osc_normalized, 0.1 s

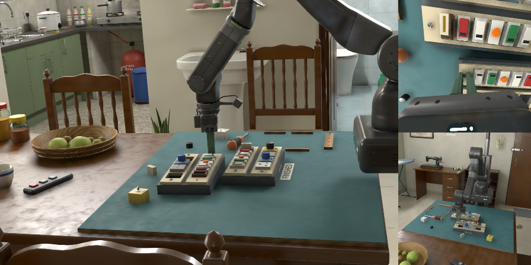R 582 -123 61, 0 1 -100, -14 99 1, 7. Base. Camera 270 1503 573, 20 -94 -26, -98 -19 -7

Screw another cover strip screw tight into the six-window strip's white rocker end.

[-0.004, 0.004, -0.001, 0.002, 0.004, -0.010, 0.69, 0.000, 0.000, 0.000]
